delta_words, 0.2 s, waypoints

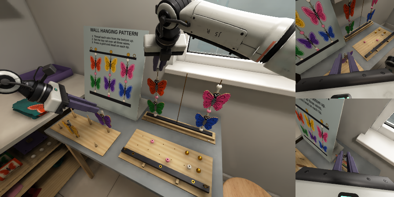R 44 210 500, -6 78 62, 100 0 10, 15. L -228 341 385, 58 71 40, 57 0 -82, 23. Base. Camera 1253, 0 60 80, 100 0 0

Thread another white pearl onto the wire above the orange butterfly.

R down 15 tipaway 0 close 15 B500500500
